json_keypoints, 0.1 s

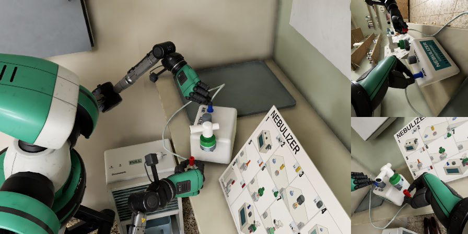R 443 101 107, 3 93 -37, 100 -3 -1, 2, tips 15 35 124, 16 59 125, 7 45 63, -10 43 56, -22 42 51. L 496 331 156, 77 3 -64, -2 100 3, 0, tips 14 -37 126, 16 -53 126, 7 -45 63, -10 -43 56, -22 -42 51. Base. Camera 487 -606 867, -9 77 -64, 100 6 -7
{"right": {"points": [439.5, -10.0, 152.0, 431.5, 101.6, 107.4, 453.9, 100.9, 107.0], "thumb": [15.4, 34.6, 124.1], "index": [15.7, 59.0, 124.8], "middle": [6.8, 44.9, 63.0], "ring": [-10.3, 42.7, 56.1], "little": [-21.9, 41.8, 50.9]}, "left": {"points": [403.3, 326.4, 232.3, 495.7, 340.5, 156.4, 496.1, 320.5, 155.8], "thumb": [14.4, -37.2, 125.6], "index": [16.2, -53.2, 126.1], "middle": [6.6, -44.9, 63.0], "ring": [-9.9, -43.4, 55.5], "little": [-21.8, -41.6, 50.7]}, "base": [0.0, 0.0, 0.000]}

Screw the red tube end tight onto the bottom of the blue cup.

{"right": {"points": [442.0, -8.4, 150.9, 435.1, 103.1, 106.0, 455.1, 102.4, 105.7], "thumb": [15.7, 47.6, 119.3], "index": [17.7, 45.5, 120.3], "middle": [6.8, 45.0, 63.0], "ring": [-10.5, 43.0, 56.0], "little": [-21.4, 41.8, 50.8]}, "left": {"points": [408.3, 327.4, 219.5, 498.5, 341.3, 140.9, 498.8, 321.3, 140.3], "thumb": [17.5, -63.9, 114.7], "index": [21.3, -28.9, 115.0], "middle": [6.6, -44.9, 62.9], "ring": [-10.1, -43.7, 55.3], "little": [-21.4, -41.5, 50.7]}}
